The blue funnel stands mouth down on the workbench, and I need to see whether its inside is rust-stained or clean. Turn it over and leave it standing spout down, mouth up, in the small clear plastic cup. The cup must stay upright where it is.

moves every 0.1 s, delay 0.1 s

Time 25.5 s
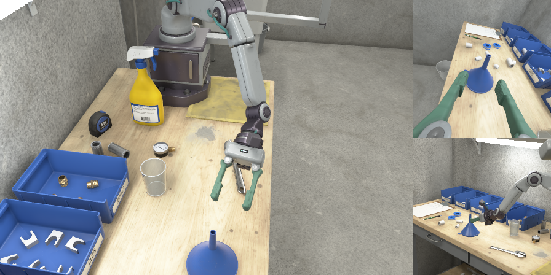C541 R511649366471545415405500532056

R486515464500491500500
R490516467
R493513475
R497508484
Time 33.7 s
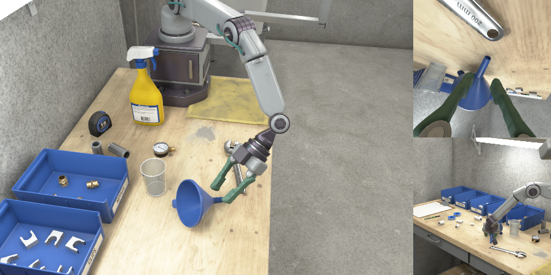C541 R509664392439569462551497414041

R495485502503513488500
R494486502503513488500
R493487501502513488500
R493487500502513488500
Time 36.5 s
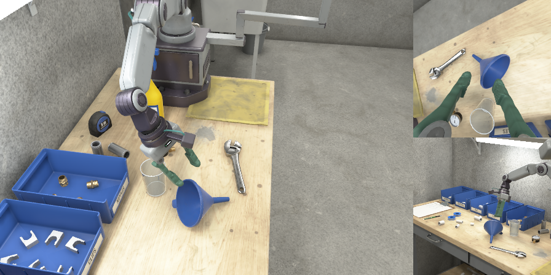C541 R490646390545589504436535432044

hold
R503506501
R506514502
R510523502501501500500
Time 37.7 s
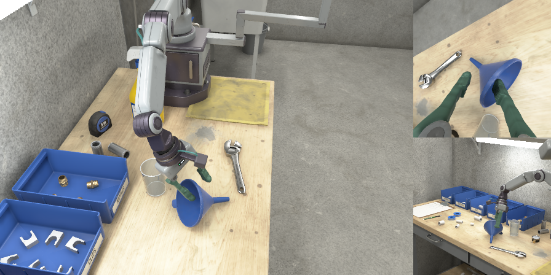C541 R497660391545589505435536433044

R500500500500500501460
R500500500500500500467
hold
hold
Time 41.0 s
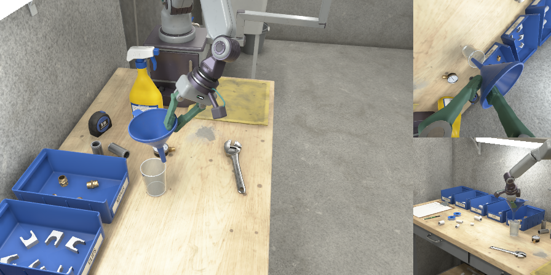C541 R479629411440579489427440467002

R495504504499502506500
hold
hold
R500500500
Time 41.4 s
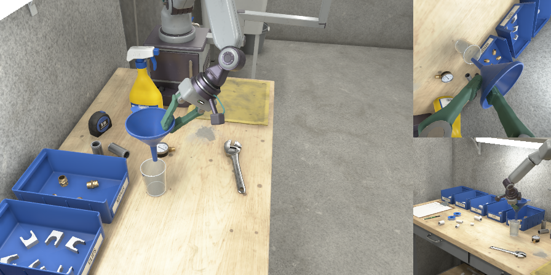C541 R477630413434574490431434470002

hold
R500501499
R499507497500501500500
R497516495
R497530495
R498541495
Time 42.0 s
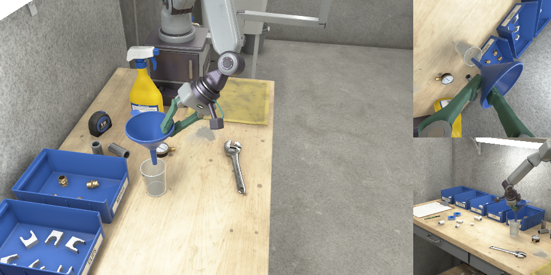C541 R476635411434574490431434471002

R498541497
R499533498499500499500
R500522500
R500513500
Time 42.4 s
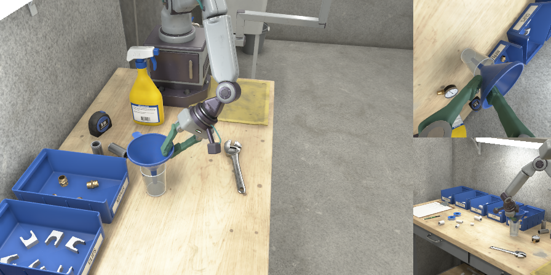C541 R475651410434574490430434471002

hold
R500501500
hold
hold
R500500500500500500530
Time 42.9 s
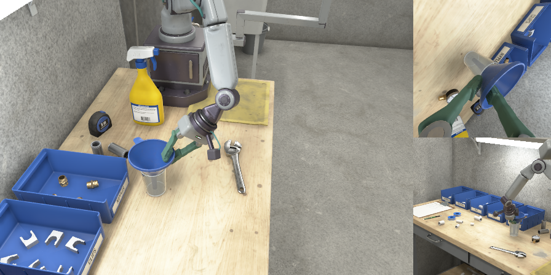C541 R475654410434574490430434471002

hold
hold
hold
hold
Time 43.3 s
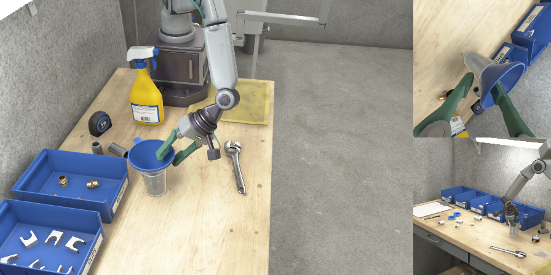C541 R475654410434574490430434471036

hold
R502498501
R505494501
R510486501
R516477502
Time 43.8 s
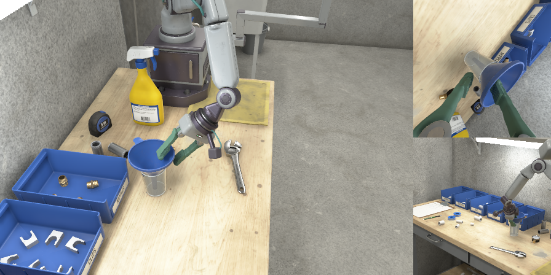C541 R477652410434574490430434471036

R519468503500500500534
R519462503
R517461503
R513463503
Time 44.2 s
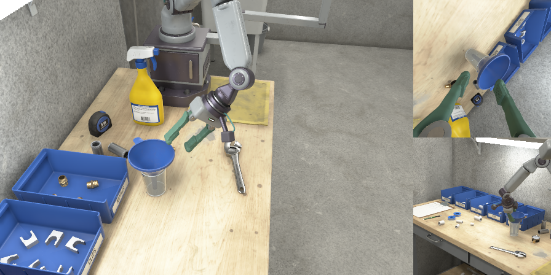C541 R485637411434575490430434471068

R509470502
R505480501
R502489500
hold
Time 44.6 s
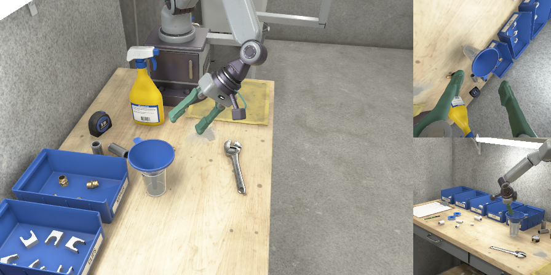C541 R489625412434575490430435471070

hold
hold
R500500500
hold
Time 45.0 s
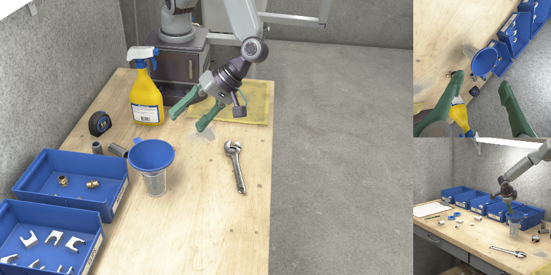C541 R489625412434575490430434471070

hold
hold
hold
hold
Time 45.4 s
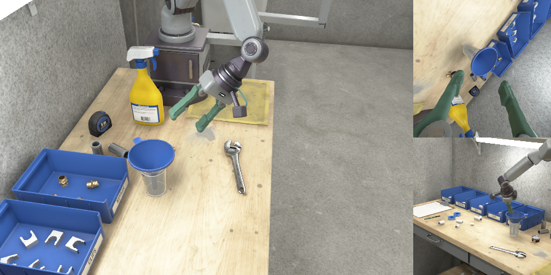C541 R489625412434575490430434471070

hold
hold
hold
hold
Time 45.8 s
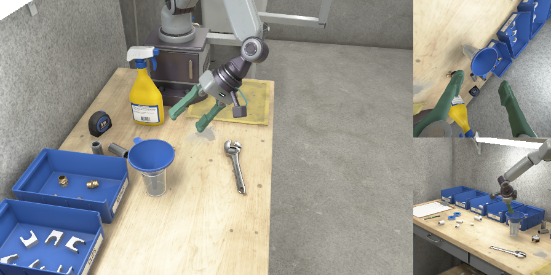C541 R489625412434575490430434471070

done
